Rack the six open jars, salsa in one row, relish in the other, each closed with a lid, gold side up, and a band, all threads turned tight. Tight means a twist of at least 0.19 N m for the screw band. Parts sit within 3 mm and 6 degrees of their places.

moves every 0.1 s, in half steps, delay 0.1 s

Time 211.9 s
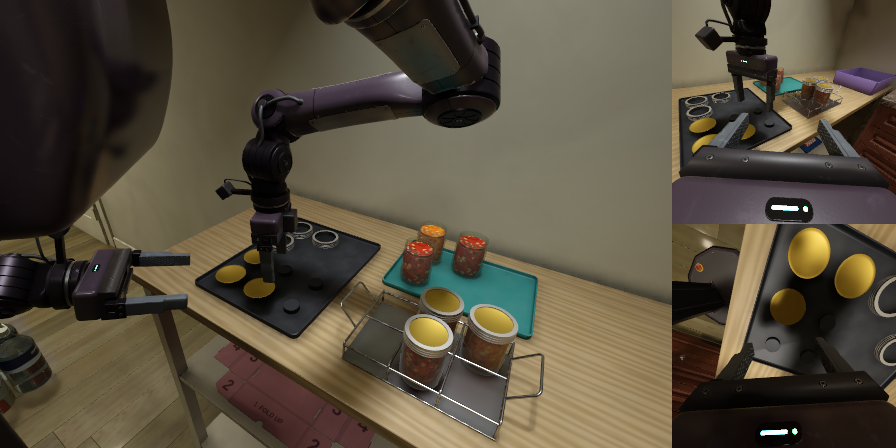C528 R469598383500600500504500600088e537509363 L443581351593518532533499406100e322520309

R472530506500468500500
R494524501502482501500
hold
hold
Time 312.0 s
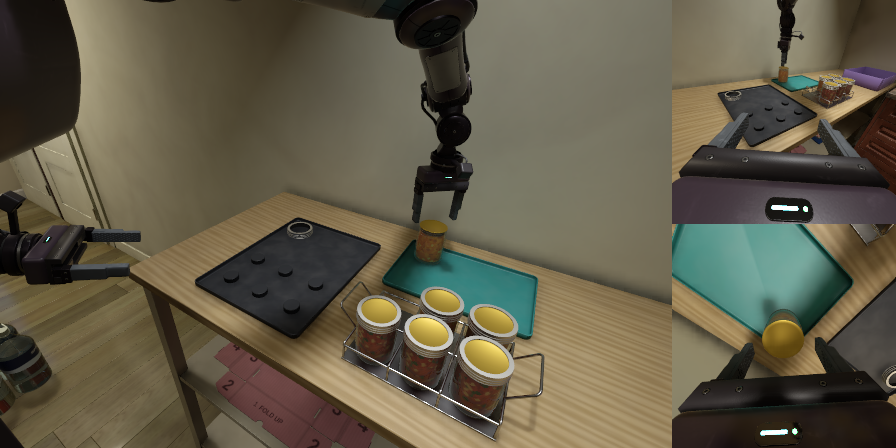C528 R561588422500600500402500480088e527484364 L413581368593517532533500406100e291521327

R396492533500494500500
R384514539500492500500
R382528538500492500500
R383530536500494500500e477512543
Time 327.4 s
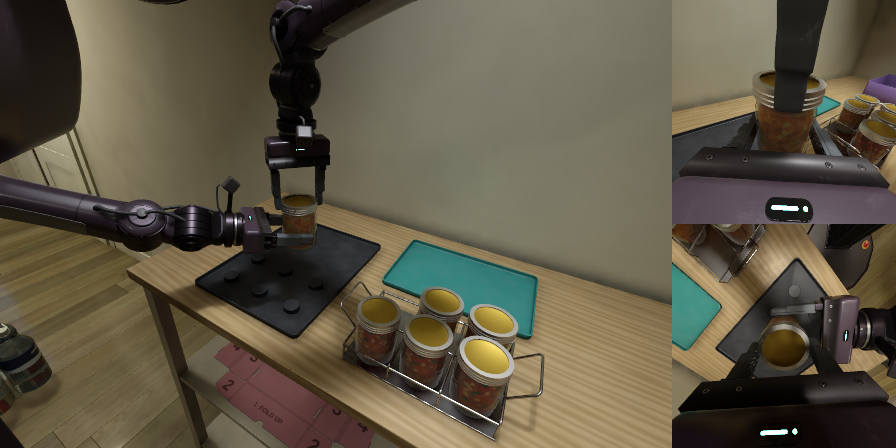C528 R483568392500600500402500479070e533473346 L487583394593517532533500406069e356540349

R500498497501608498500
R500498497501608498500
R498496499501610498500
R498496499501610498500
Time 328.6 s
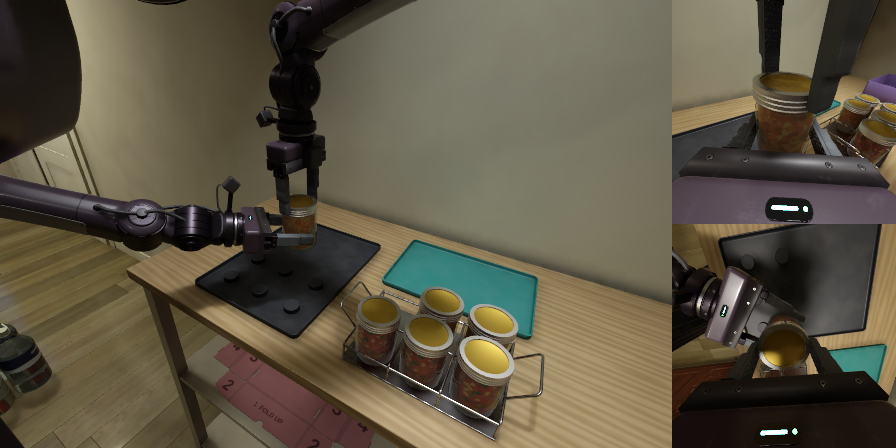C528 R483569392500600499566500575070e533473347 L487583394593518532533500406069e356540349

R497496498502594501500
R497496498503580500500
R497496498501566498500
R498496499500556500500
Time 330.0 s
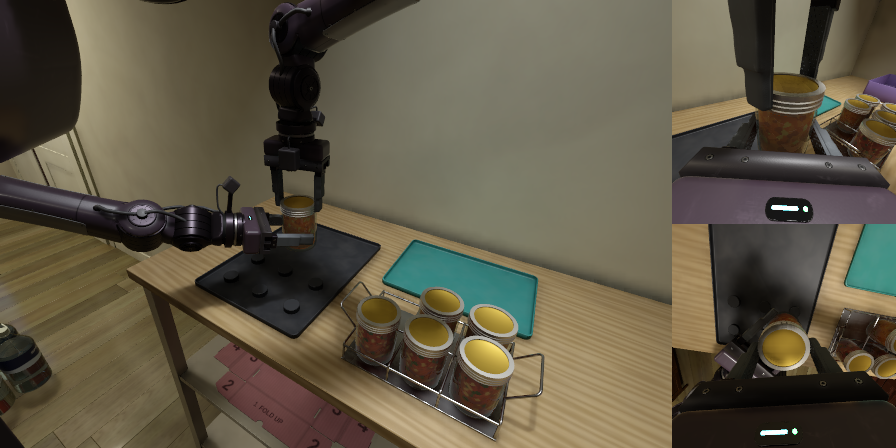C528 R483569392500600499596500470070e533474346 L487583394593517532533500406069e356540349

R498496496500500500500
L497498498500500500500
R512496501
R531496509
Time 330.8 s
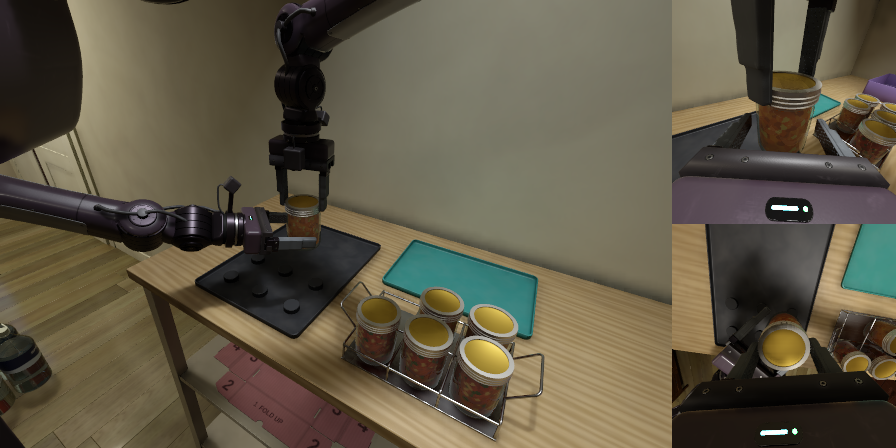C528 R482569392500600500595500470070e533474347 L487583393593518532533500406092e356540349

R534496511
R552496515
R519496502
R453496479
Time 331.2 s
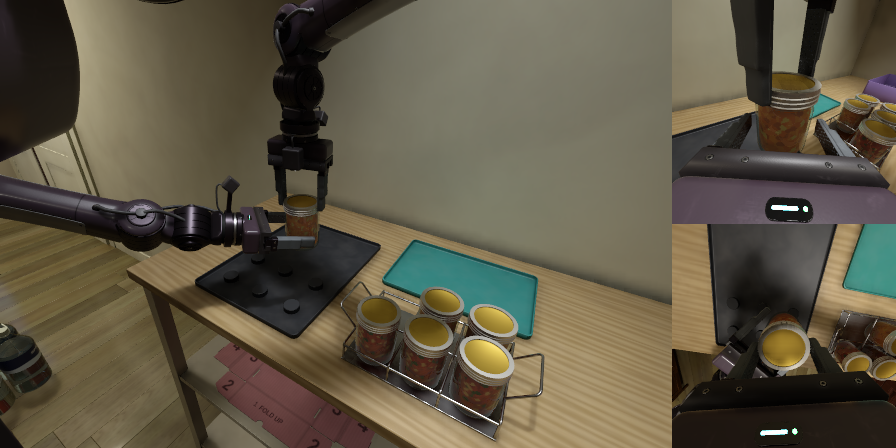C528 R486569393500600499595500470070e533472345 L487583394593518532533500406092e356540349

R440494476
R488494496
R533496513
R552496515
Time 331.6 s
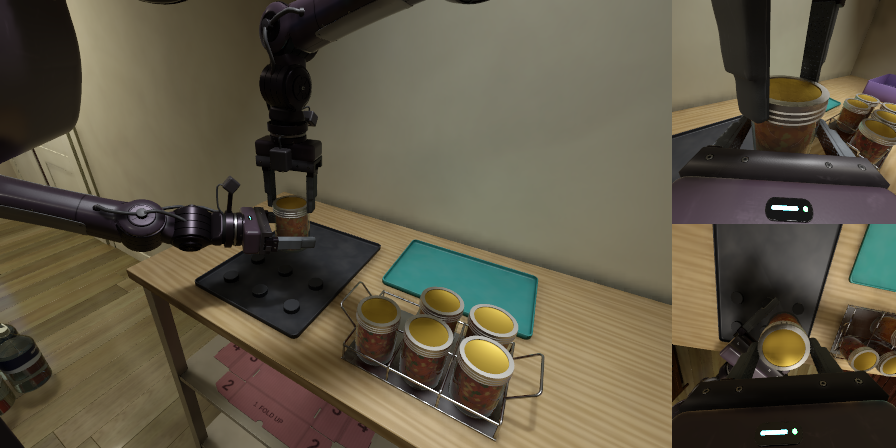C528 R480569391500600499596500470070e533474348 L486583394593518532533500406092e355540349

R519496502
R452496480
R439494478
R488494496
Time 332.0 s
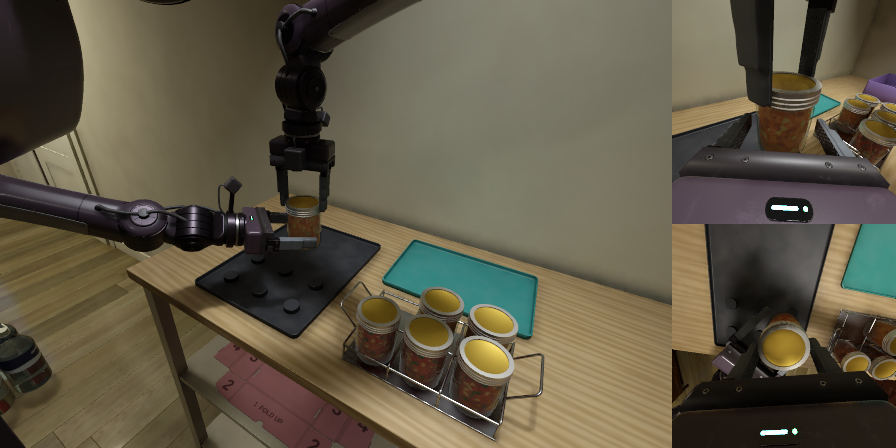C528 R482569392500600499595500470070e533474347 L488583393593518532533500406092e356540349

R534496511
R553498513e506484472
R520496500
R453494482
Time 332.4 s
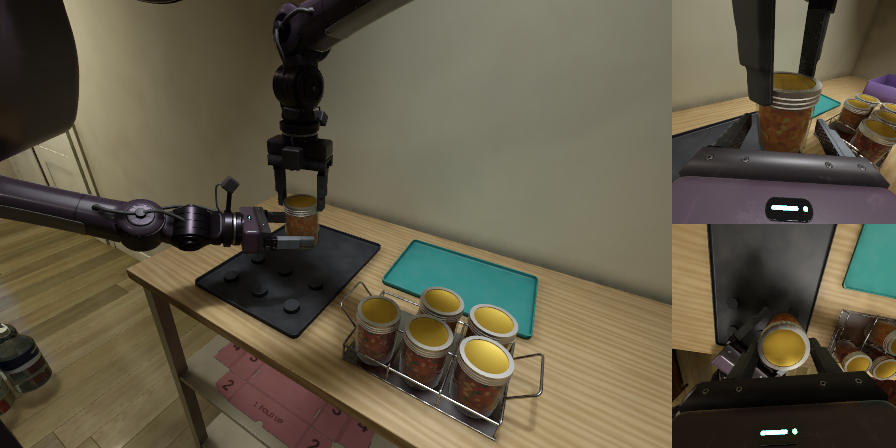C528 R486569393500600499596500470070e533472345 L487583394593518532533500406092e356540349

R439494478
R487496497
R522496507
hold
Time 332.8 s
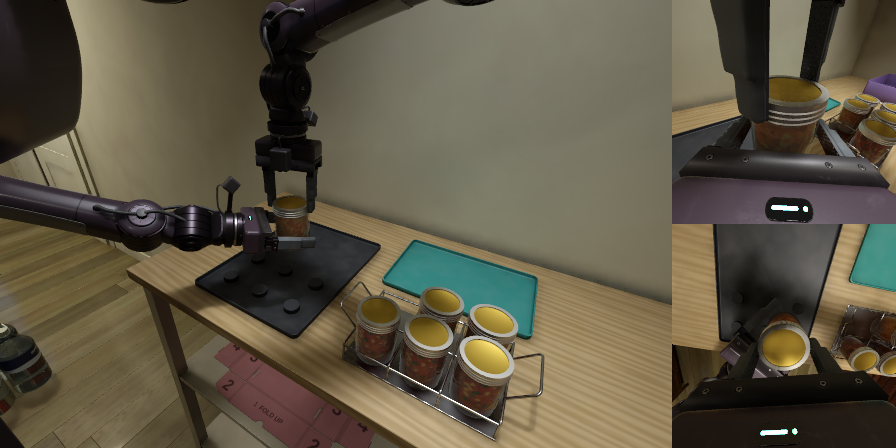C528 R480569392500600499596500470070e533475348 L486583394593518532533500406092e355540349

R507496498
hold
hold
hold
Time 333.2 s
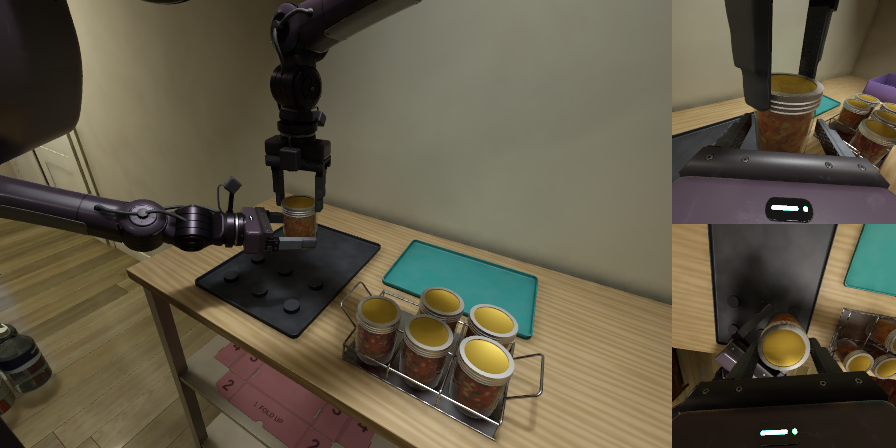C528 R483569392500600499595500470070e533474346 L487583393593518532533500406092e356540349

hold
R495498496 L496498499
hold
hold
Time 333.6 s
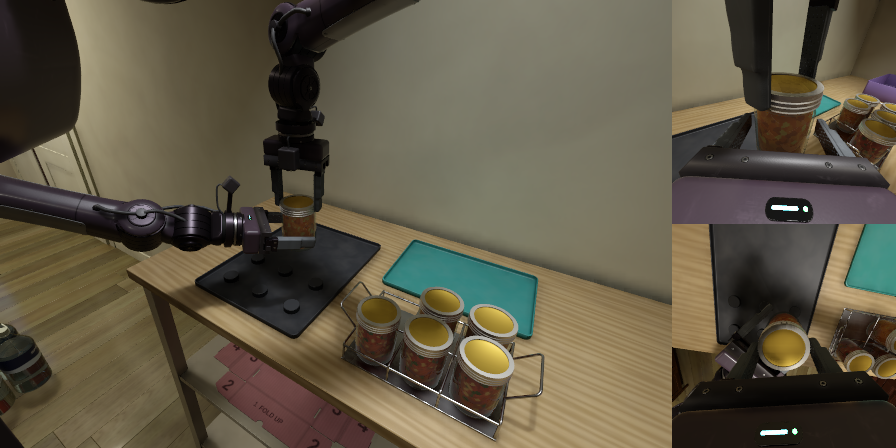C528 R482569392500600499596500470070e533474347 L487583394593518532533500406092e355540349

hold
L497498498500500500465
hold
hold
hold
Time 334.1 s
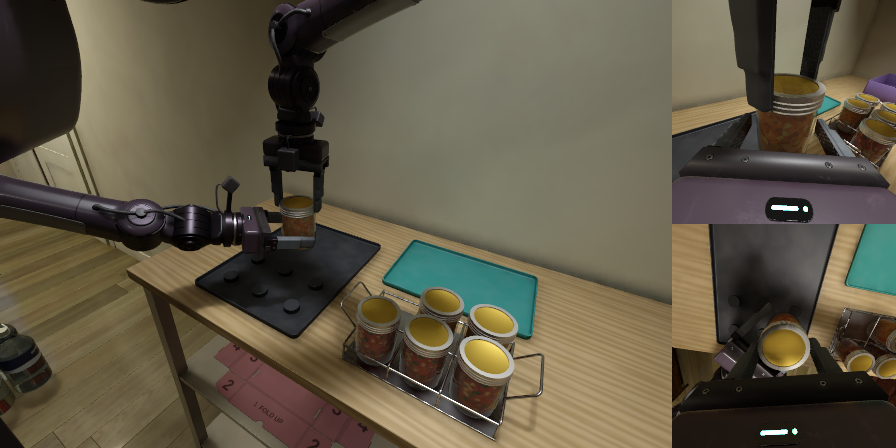C528 R482569392500600499595500470070e533474347 L486583394593518532533500406092e355540349

hold
hold
hold
hold
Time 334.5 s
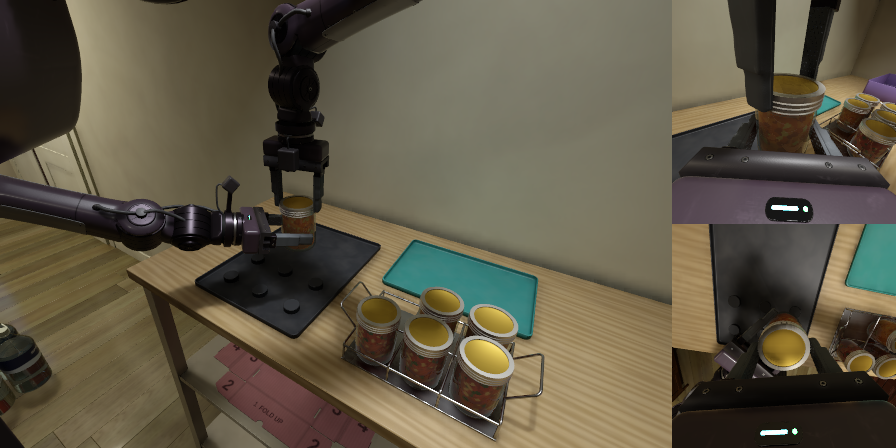C528 R482569392500600500596500470070e533474347 L486583394593518532533500406069e355540349

hold
hold
hold
L500498497
L501498496
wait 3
R497494498500508500500
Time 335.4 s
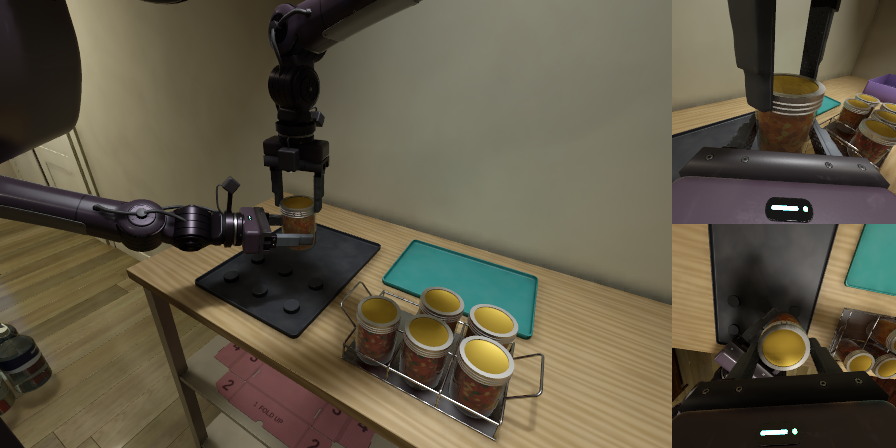C528 R482569392500600499596500470070e533474347 L487583394593518532533500406069e355540349

R497494498500514500500
R497496498502510501500 L500498497
hold
R497496498500502500500
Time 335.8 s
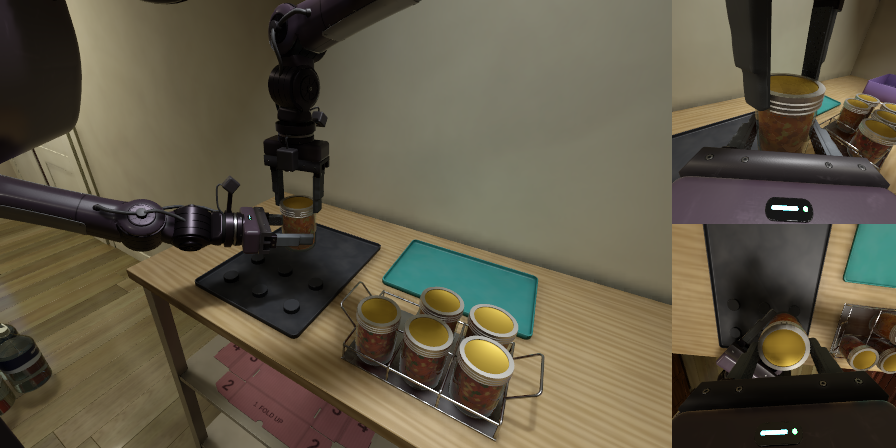C528 R482569392500600500593500464070e533474346 L487583394593518532533500406069e355540349

hold
hold
R497496498500486500500
R497496498500474500500
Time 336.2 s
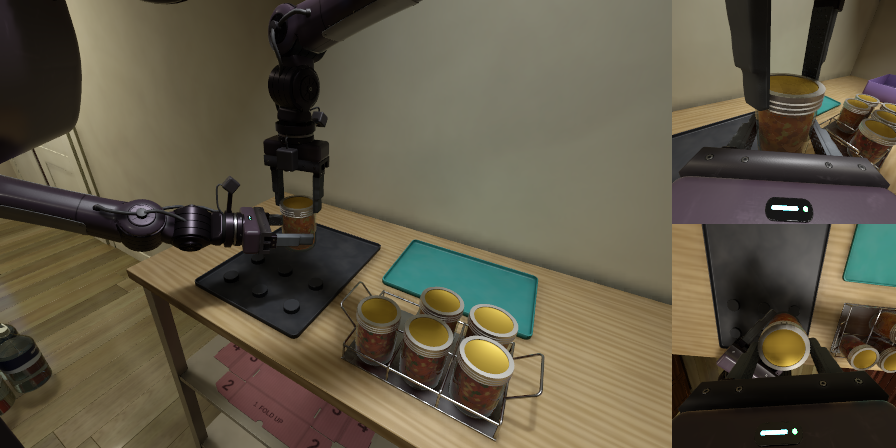C528 R482569392500600499594500465070e533474347 L487583394593518532533500406069e355540349

R497496498502482501500
hold
R497494498500498500500
hold
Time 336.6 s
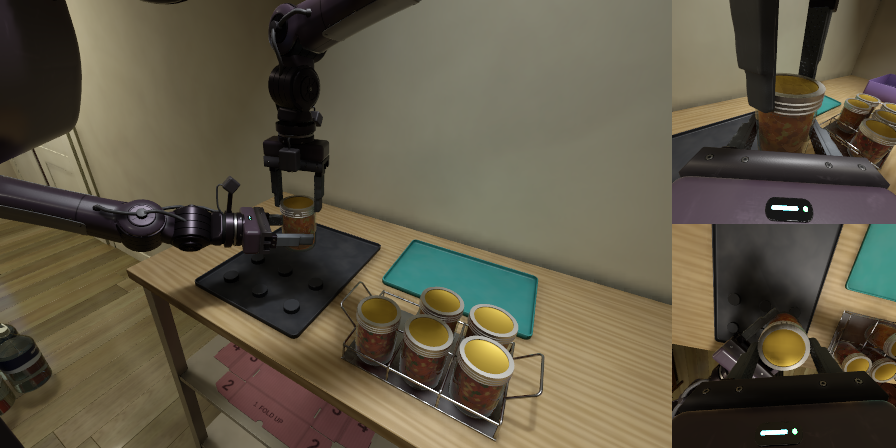C528 R483569392500600499597500475070e533474346 L487583394593518533533500406069e355540349

hold
L500498497502502501523
R497496498
hold
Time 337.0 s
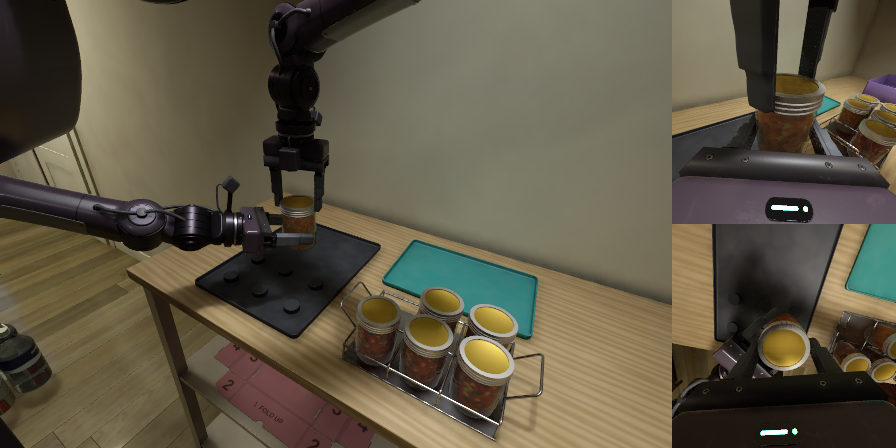C528 R482569392500600500597500475070e533474347 L487583394593518532533500405069e355540349

hold
L497500498
hold
R495496496
R476496489
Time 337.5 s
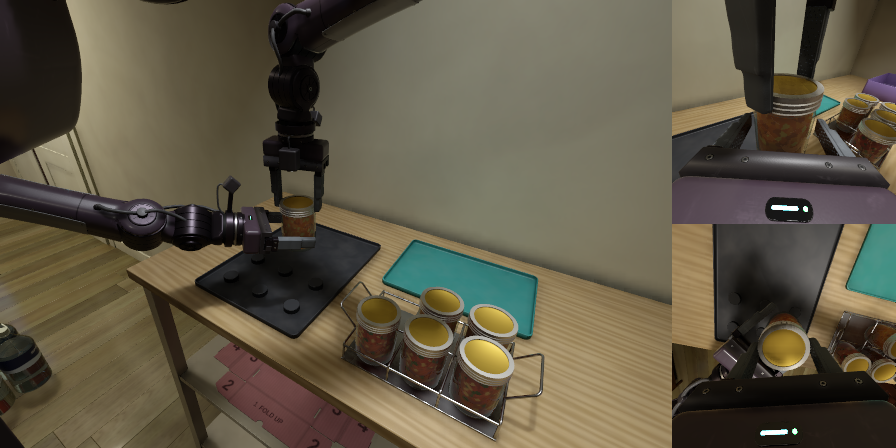C528 R482569392500600499597500475070e533474347 L487583394593518532532500405092e356540349

R468496486
R513496503
R560496521
R535496510
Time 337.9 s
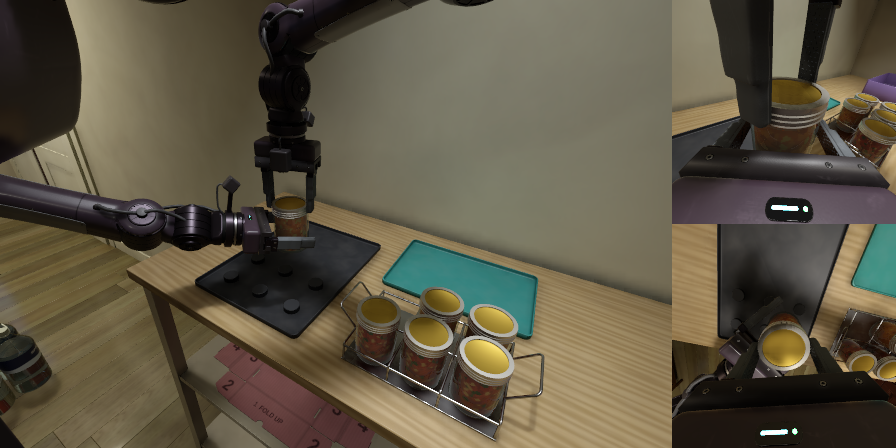C528 R480569392500600499597500476070e533475348 L487583394593518532532500405092e355540349

R480494487
R447494480
R452494483
R509496505
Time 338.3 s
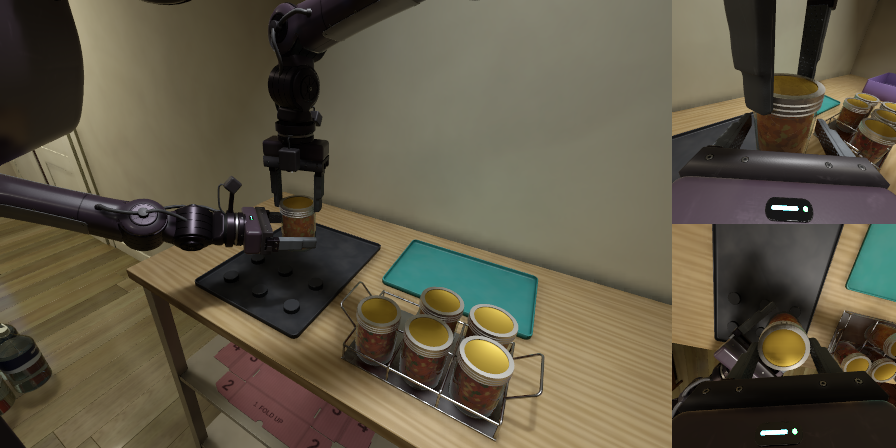C528 R481569391500600499597500475070e533475348 L487583393593518532532500405092e356540349

R561498519
R539496508
R484496488
R447496480
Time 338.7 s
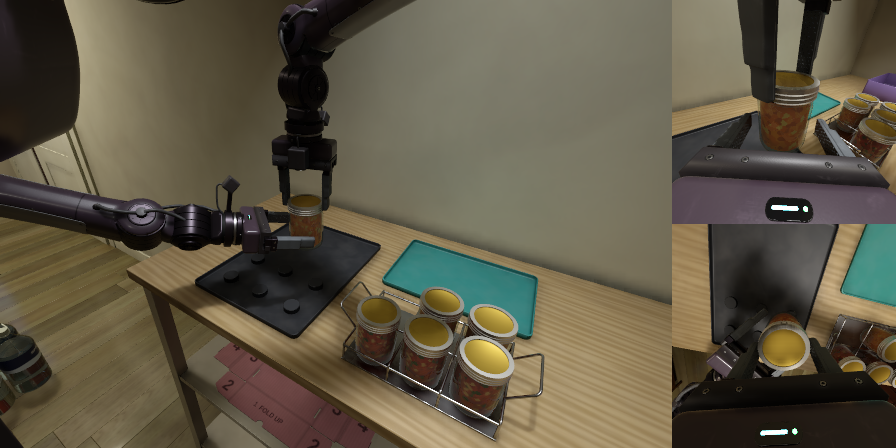C528 R486569393500600499597500475070e533472345 L487583394593518532532500405092e356540349

R451494482
R508494503
R561496519
R539498508
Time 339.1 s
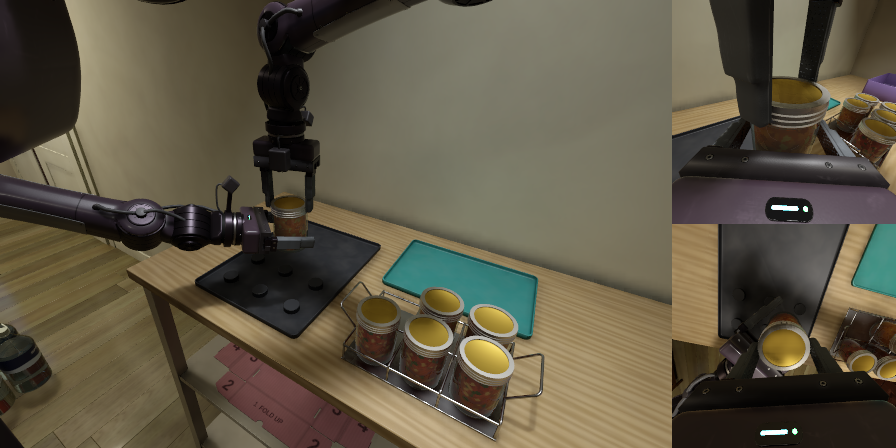C528 R480569392500600499597500476070e533475348 L486583394593518532532500405092e355540349

R487496490
R471494488
R481494495
hold
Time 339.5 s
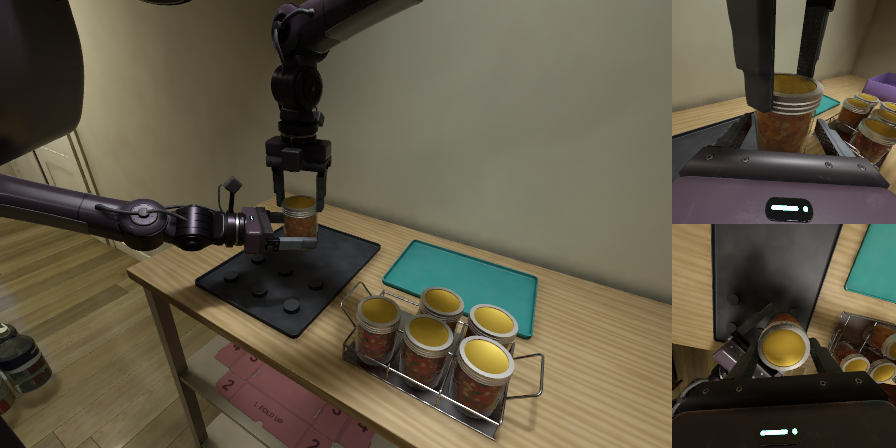C528 R483569392500600499597500475070e533474347 L487583393593518532532500405092e356540349

hold
hold
hold
R501496496
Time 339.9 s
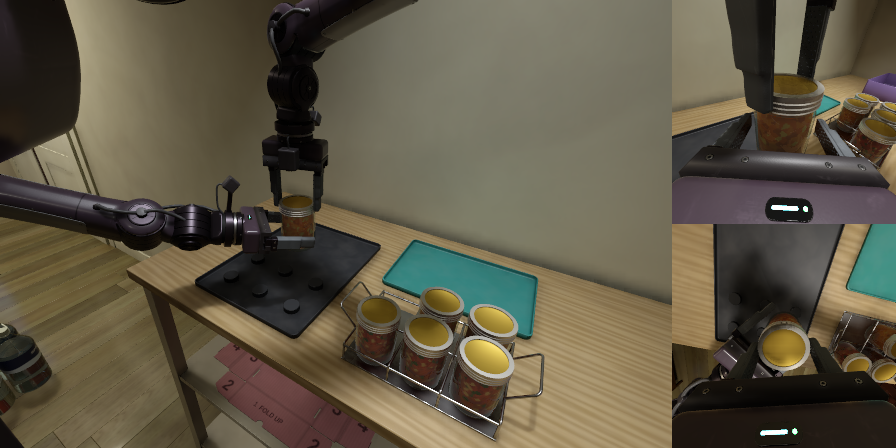C528 R482569392500600499597500475070e533474347 L487583394593518532532500405092e356540349

R502496494 L498498496
R501496496 L498498496
R500496497
L500498497
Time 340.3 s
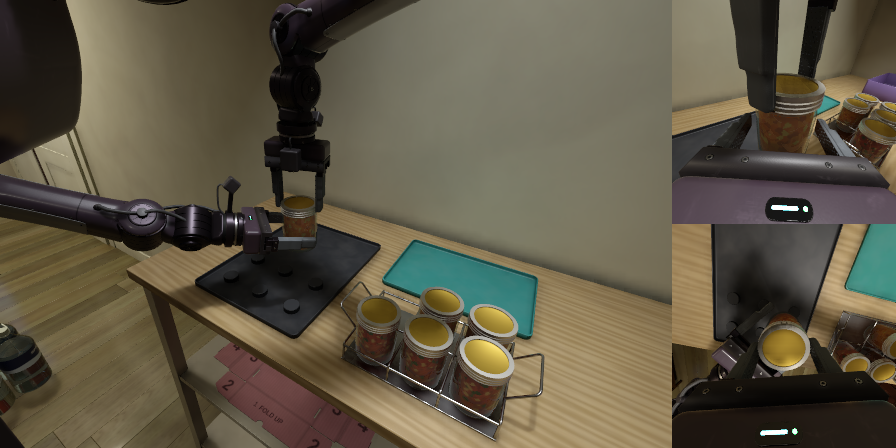C528 R483569392500600499597500475070e533473346 L487583393593518532532500405092e356540349

hold
L500498497500500500465
hold
hold
hold
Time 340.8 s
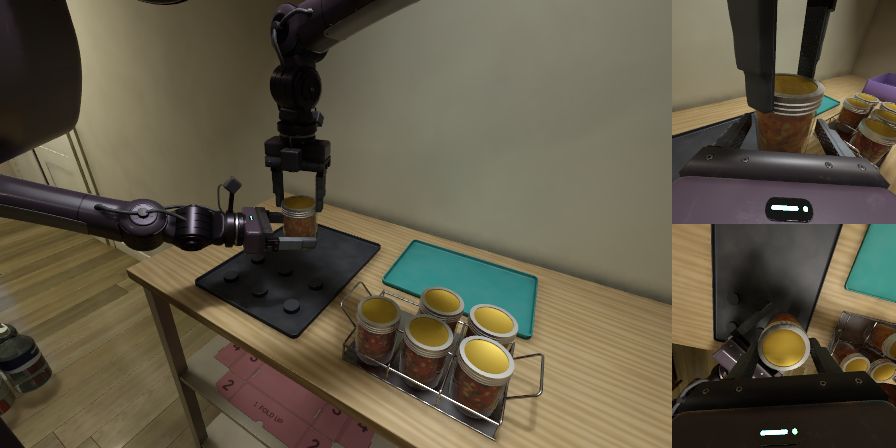C528 R483569392500600499597500475070e533473346 L487583393593518532532500405092e356540349

hold
L497498498
hold
hold
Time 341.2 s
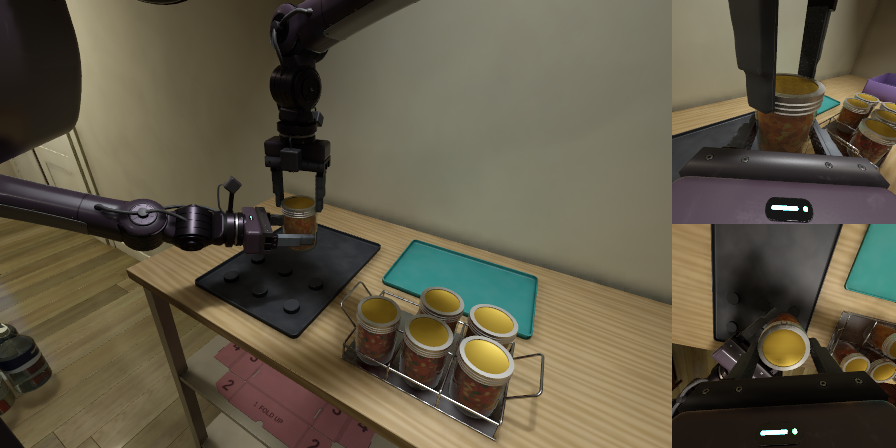C528 R483569392500600499597500475070e533473346 L487583393593518532532500405069e356540349

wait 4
L495498496
hold
hold
R500496497501508498500
R500496497501514498500
R500496497501510498500
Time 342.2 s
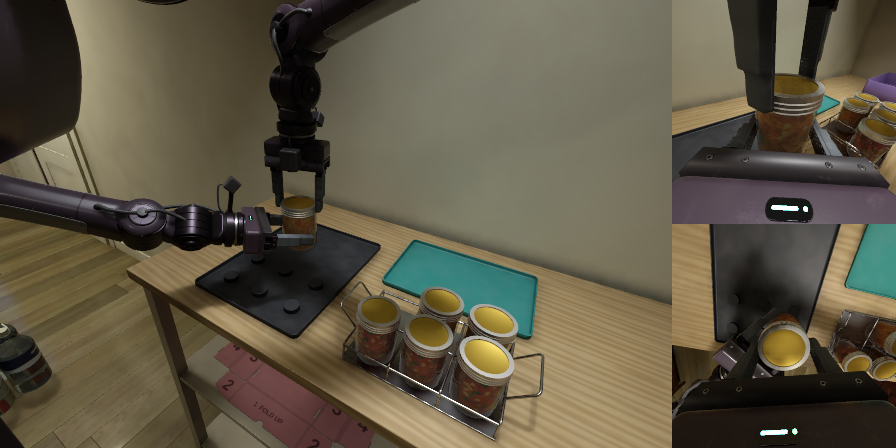C528 R483569392500600499596500472070e533473346 L487583393593518532532500405069e356540349

hold
R500496497500502500500
hold
L496496499
